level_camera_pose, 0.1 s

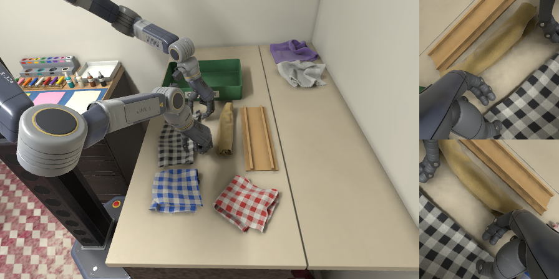R -95 609 593, -32 94 7, 94 31 16, 32, tips 15 23 125, 24 70 126, 6 70 125, -10 41 66, -22 40 59. L -87 609 777, -33 94 -3, -92 -31 25, 32, tips 15 -23 125, 23 -71 125, 6 -70 125, -10 -40 66, -21 -39 59. Base. Camera 641, -5 70 72, 100 7 0
R476652398468594507594531516032t500500500i500500500m500500500r500500500l500500500 L478652444467594497408469525032t500500500i500500500m500500500r500500500l500500500 B500500500

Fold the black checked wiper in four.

R476651398469595507594530516032t500499499m500501500 L478651444468595495408470524033i500500501m500500501
